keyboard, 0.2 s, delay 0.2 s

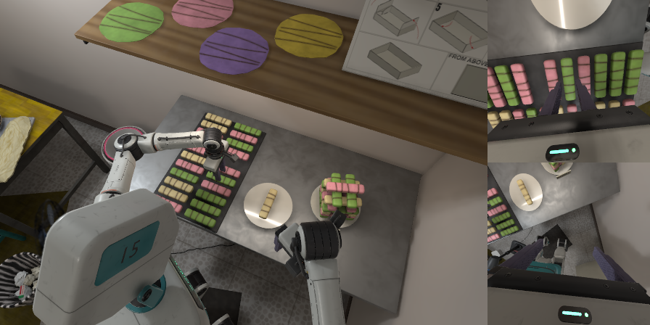R 108 763 142, 0 100 0, 60 0 -80, 128. L -133 1103 591, 1 100 0, -38 0 -93, 36. Base. Camera 1175, -3 86 50, 100 3 0

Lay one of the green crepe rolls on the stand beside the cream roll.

L> f1
